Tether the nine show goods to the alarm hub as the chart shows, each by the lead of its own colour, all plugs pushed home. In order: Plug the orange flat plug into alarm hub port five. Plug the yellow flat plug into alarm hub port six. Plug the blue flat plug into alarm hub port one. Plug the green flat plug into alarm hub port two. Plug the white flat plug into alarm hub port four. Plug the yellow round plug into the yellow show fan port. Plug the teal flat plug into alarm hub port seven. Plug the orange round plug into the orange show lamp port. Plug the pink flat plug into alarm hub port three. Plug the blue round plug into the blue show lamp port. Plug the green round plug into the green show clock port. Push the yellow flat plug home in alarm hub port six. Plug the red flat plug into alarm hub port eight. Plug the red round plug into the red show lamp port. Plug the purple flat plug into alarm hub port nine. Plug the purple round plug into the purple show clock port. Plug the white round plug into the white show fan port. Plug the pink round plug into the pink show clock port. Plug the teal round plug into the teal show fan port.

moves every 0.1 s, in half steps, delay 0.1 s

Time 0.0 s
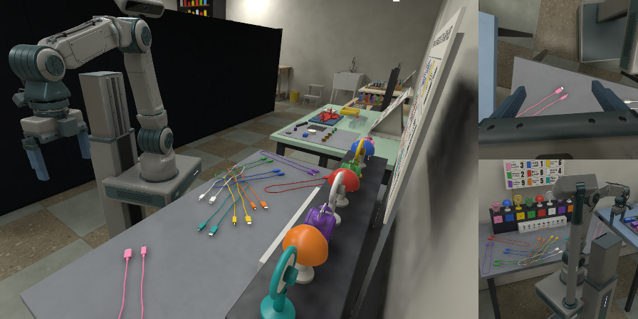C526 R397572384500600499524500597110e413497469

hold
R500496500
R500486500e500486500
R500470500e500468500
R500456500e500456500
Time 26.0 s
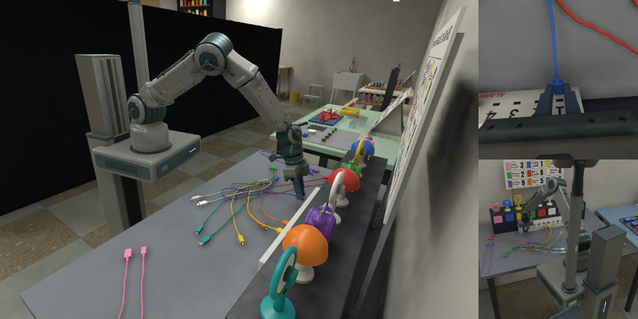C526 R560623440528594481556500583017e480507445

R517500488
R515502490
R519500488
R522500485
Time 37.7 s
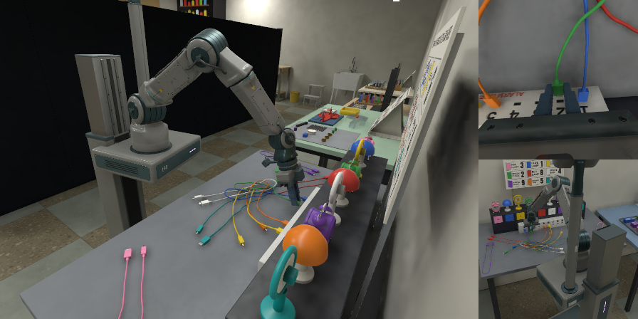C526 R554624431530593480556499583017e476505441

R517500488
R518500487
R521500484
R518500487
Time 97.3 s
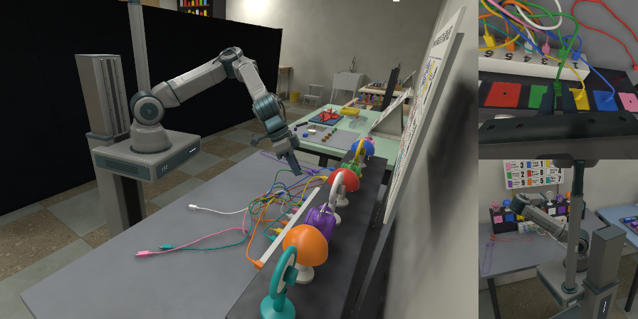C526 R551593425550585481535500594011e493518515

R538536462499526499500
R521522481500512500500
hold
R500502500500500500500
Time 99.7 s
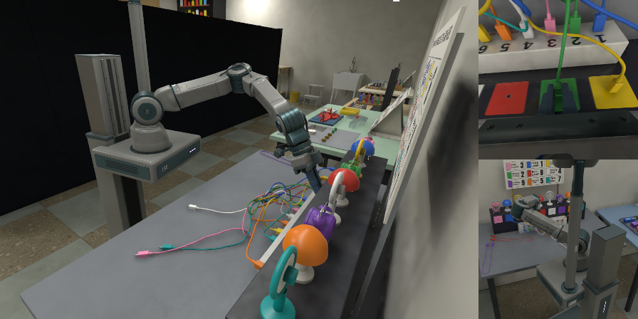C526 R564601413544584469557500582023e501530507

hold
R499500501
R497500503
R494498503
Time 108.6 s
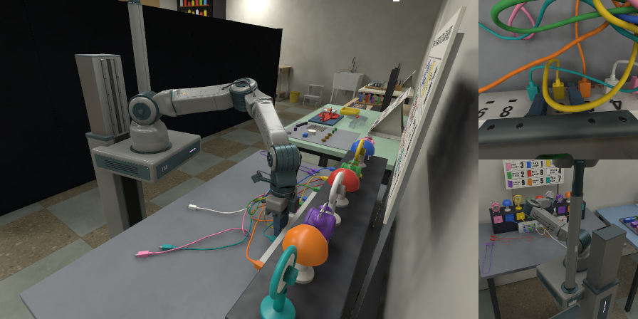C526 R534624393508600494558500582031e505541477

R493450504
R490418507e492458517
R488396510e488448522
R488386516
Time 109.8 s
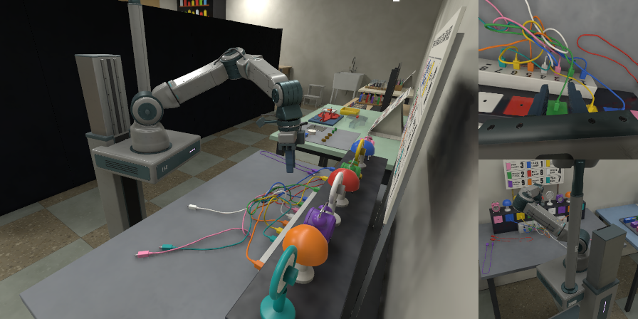C526 R546588430519598494528500596031e494517510

R573504612498460487500
R574504614498460487500
R573504612501460487500e484500543
R574506614501460487500
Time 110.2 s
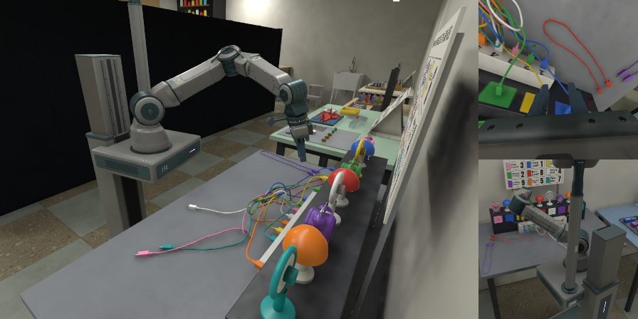C526 R561589454529596500499500600031e490515521

R575514610502462489500
R578528604502464489500
R579546594502468489500
R580568578503474491500
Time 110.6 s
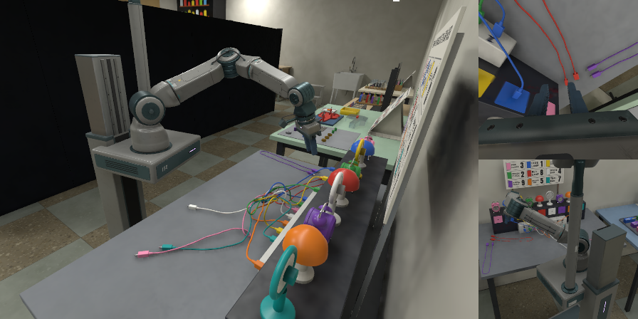C526 R575593474535593508476500597031e490518524

R578582563504478493500e535572489
R576592550503482494500
R571592545503484494500
R556576534503488494500
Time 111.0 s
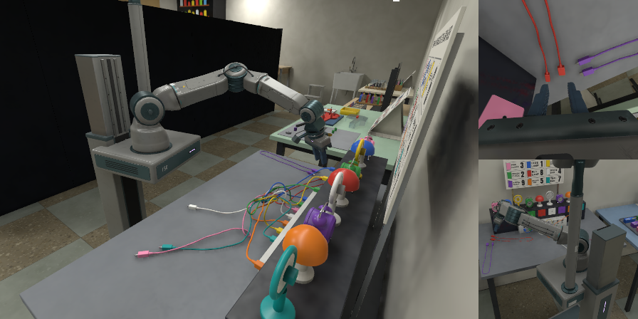C526 R591610487537592515461500592031e496531522

R539556520501492496500
R520528508
R507510501501500499500
hold
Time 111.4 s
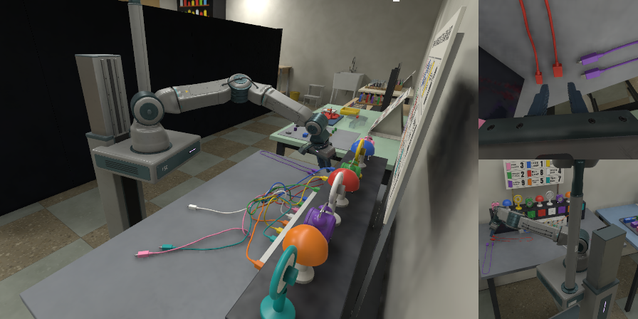C526 R598620492538591518456500590031e501542518

hold
R500516500500498500500
R499532499
R499544499500498500500
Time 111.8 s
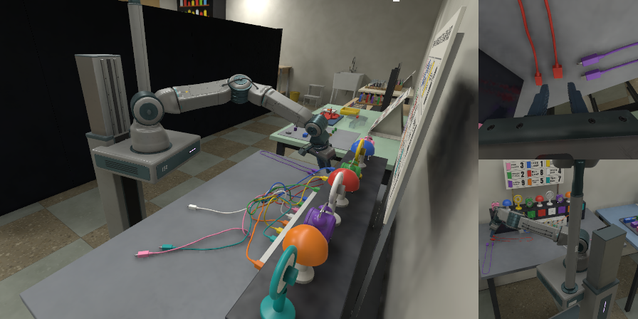C526 R598623491538591519456500590031e501544517

R500544497
R499536499
R500522500
R500508500
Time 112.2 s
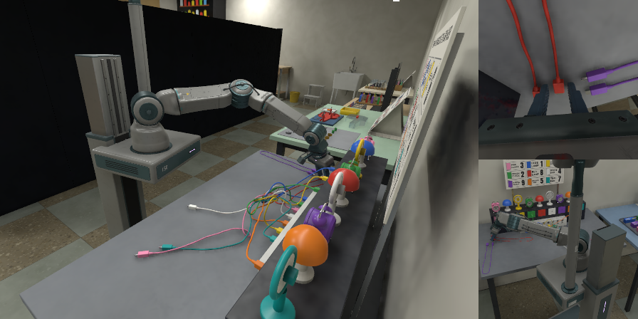C526 R598630491538591519455500589031e502547517

hold
hold
R499500501500500500469
hold
R500500500
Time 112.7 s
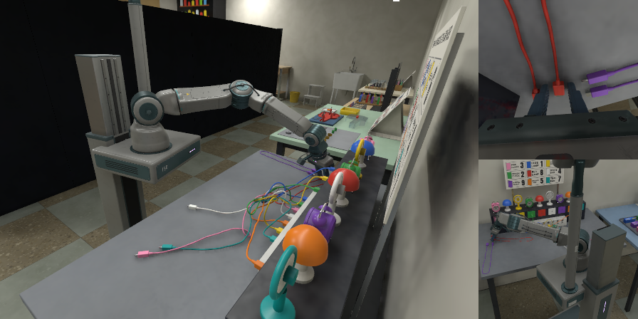C526 R598631491538591519455500589029e502548517

hold
hold
hold
R500476500500506500500
R499448499500514500500
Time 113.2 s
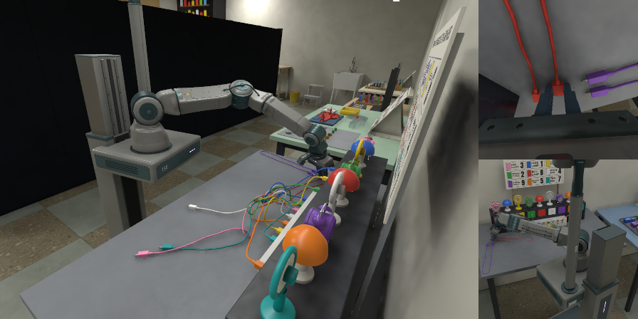C526 R598629491538591518457500590017e502547517

R482414499500526500500
R459400497499536501500
R426408499499540501500e443422581
R398430500499538501500e430426588
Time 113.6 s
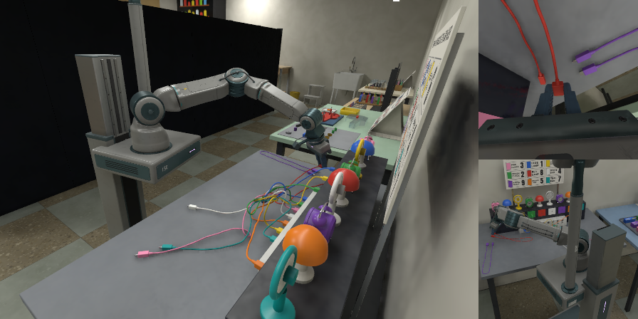C526 R593613491541591511475500597017e497537524

R383446499500536500500e420428584
R378450498500536500500e417434576
R375456495499536501500
R375458490499536501500
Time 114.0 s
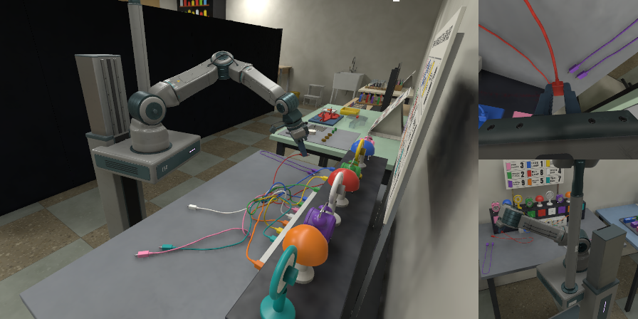C526 R565601490542591499504500600017e477518544

R376462471499536501500
R380466453500536503500e437458526
R386476434500534503500e455468513
R394484420500532500500e473472499
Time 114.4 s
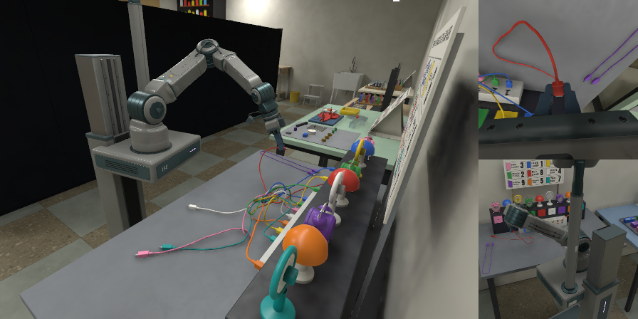C526 R541594482540591488529500596017e463509550

R401486410500530500500e488474489
R402488405499530501500e499476480
R404490404499530501500e508478471
R405492402499528501500e516480466
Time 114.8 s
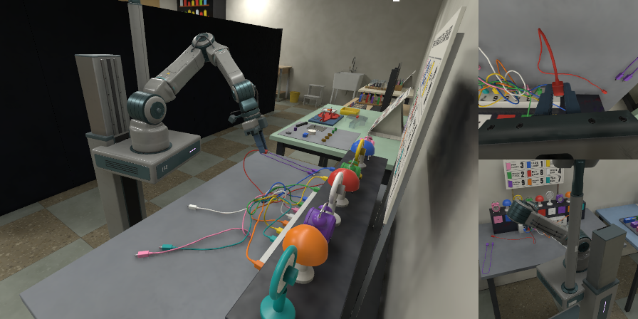C526 R523592465537591481546500589017e462504547

R411494397499526501500e528482452
R416498394499522501500e541482437
R426506389501518501500e553484418
R433512385501512501500e562490399
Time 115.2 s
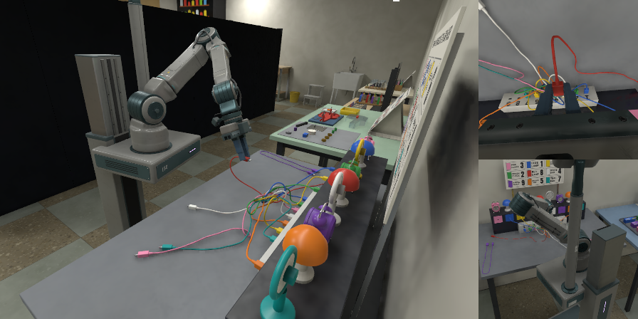C526 R503591440533591474562500578017e470499533

R441518381499508501500e565496388
R448518380499506501500e561502379
R454522380500506500500e557512372
R460526380e551522370
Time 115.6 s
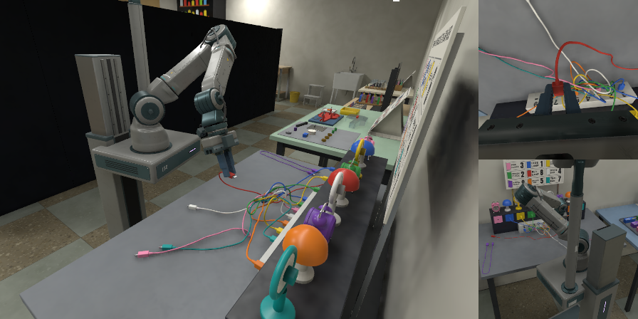C526 R494595418531591473565500576017e480498515

R480540387500500500500e550538374
R505554398500496500500e548552385
R537568420500490500500e544564410
R559574440499486501500e539570435
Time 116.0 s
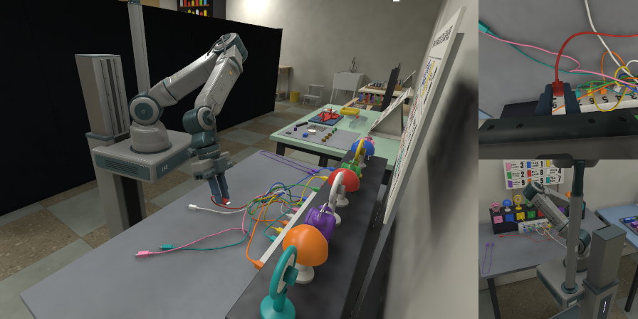C526 R493606394532591474564500577017e493509483

R572574455500486500500e534572452
R577570459499488499500e529568461
R574554462499492499500e520556467
R570536464e515544476
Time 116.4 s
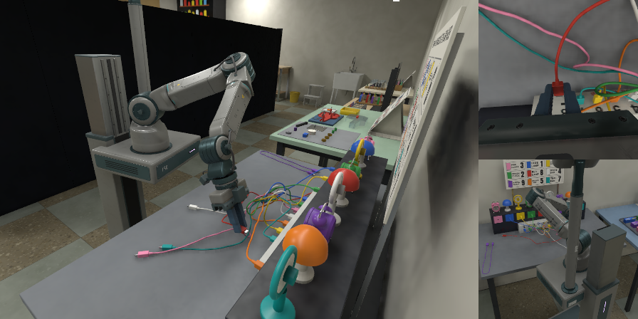C526 R506619386534591476557500582017e498520476

R560522469e511536480
R547516473e507528481
R529508484e504516490
hold
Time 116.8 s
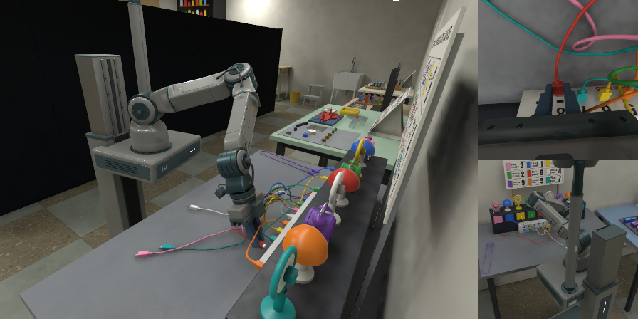C526 R518624379534591476557500582017e501528471

hold
hold
hold
R508500494
R517502488501500499500
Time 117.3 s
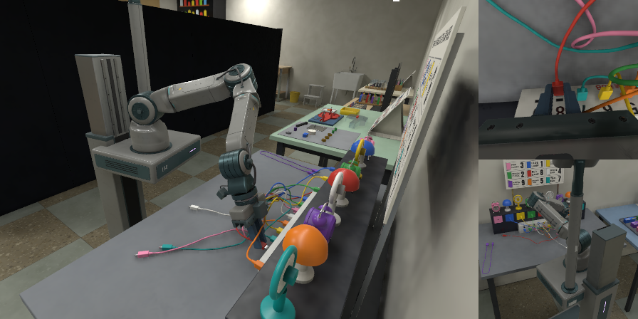C526 R518624379534591476557500582017e501529470

R518502487
R517502488
R518500487
R521500484499500499500
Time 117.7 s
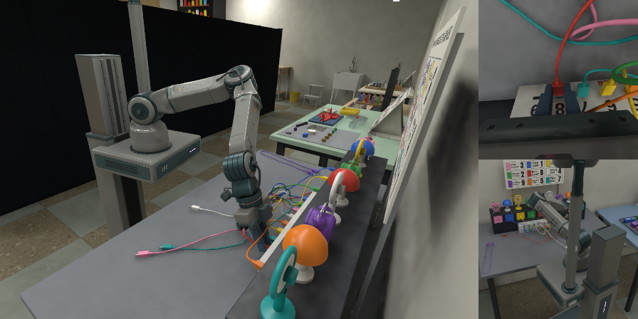C526 R522624376535591477557499582017e501531468

R519500485
hold
R506500497
R500500500
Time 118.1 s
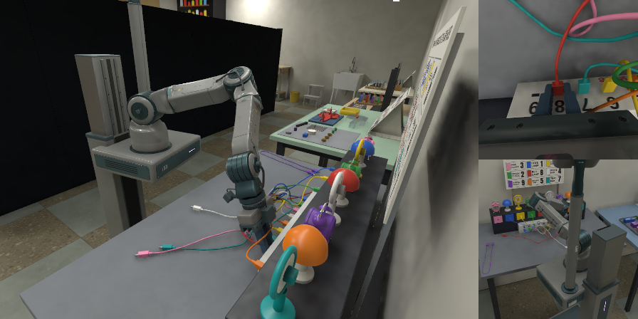C526 R523624375534591477557499582017e501531467

R499500501
hold
hold
R499500501501500501515
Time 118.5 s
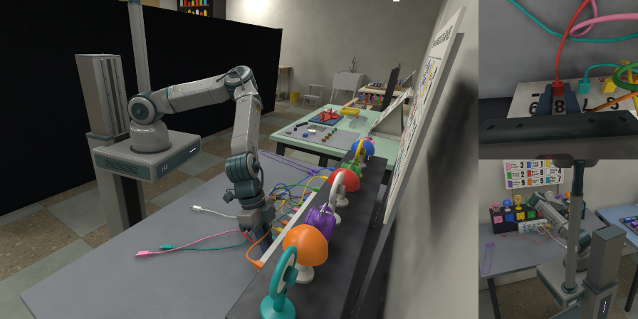C526 R523624375535590476557500582017e501531468

R499500501501500501514
hold
hold
R496486502
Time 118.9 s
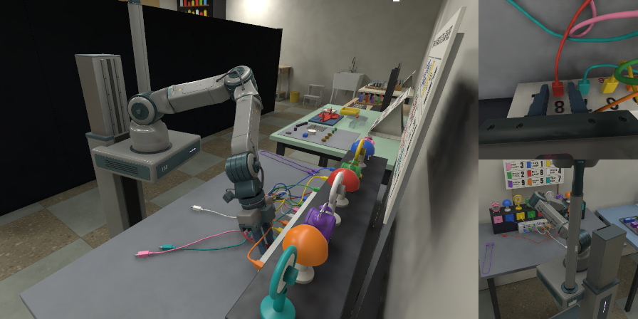C526 R523624376535591477557499582031e501531468

R487464507e495478514
R478436518e491458527
R465414528499498499500e483436539
R459402544499498499524e475422553
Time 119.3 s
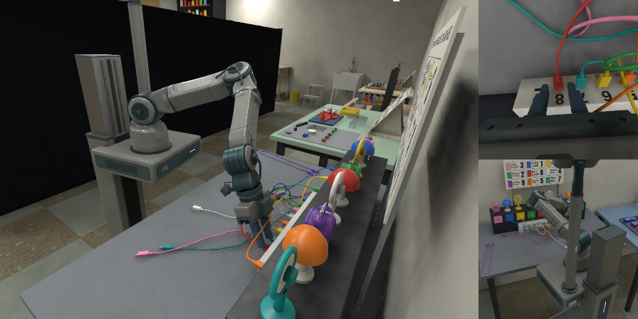C526 R520615378535591477557499582031e499522473

R451408561499498499500e467418565
R449420581497498497500e460416578
R443432595497496494500e452418589
R442440602497494494500e445422594
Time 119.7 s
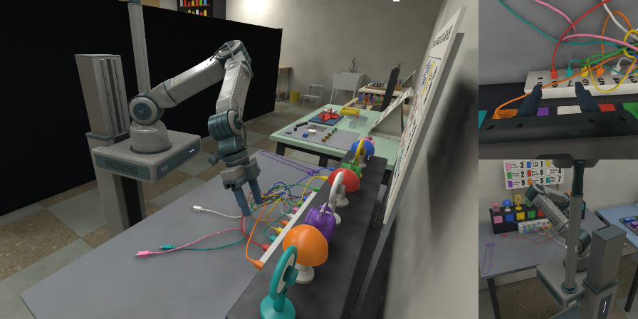C526 R509596392538589475555500583055e490505488

R444444604496494496500e434428597
R449450592496496496500e433438588
R460464572
R476478543500498497500
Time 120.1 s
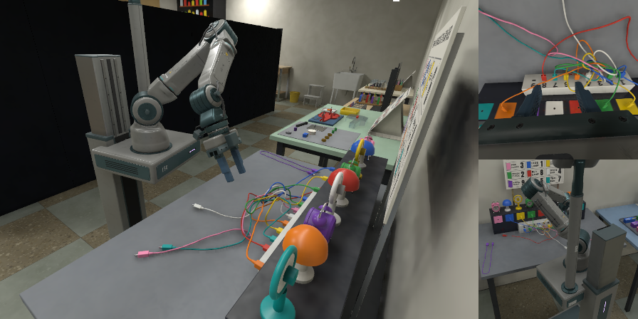C526 R498585412542587474552500585055e477492506

R492492517
R497498503
hold
hold
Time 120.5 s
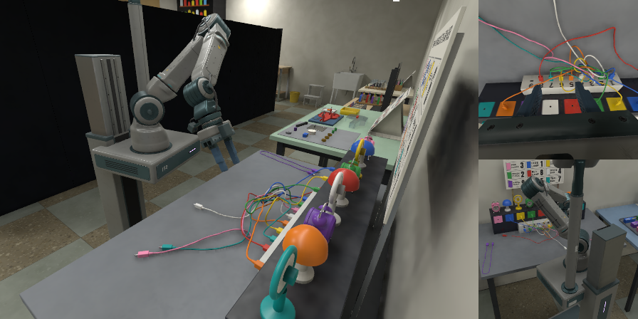C526 R496584415543586474552500586055e475490508

R503500500
R513502498497498500500
R528504496494494497500e500500497
R548506496490490493500e496496493
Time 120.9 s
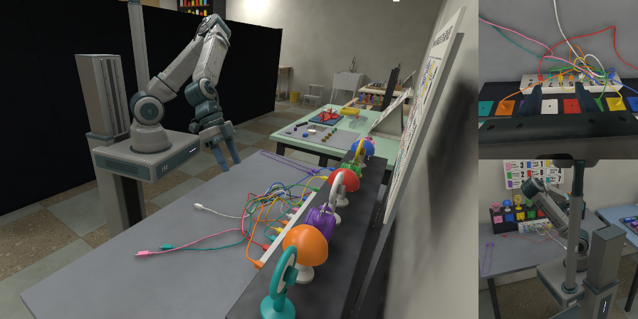C526 R497584415543586474551501586055e475491508

R565506495487488490500e494492492
R582508500483488489500e494490492
R596508508481486488500e493488490
R605510519480486486500e490488488
